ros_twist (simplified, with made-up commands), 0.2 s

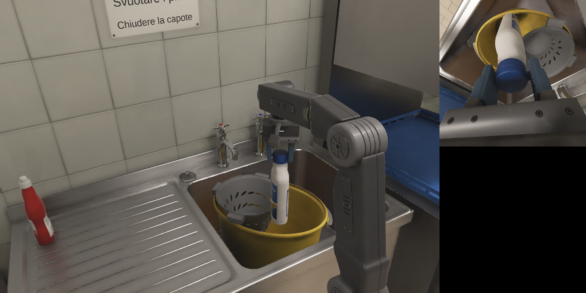R 377 -62 545, -3 2 -100, 53 85 0, 46. Camera -319 418 1038, 81 -35 -48, -42 -91 -5

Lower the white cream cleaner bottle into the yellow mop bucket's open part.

twist: {linear: {x: 0.045, y: -0.221, z: 0.006}, angular: {x: 0.04, y: 0.02, z: -0.22}}
gripper: {position: 0.042}
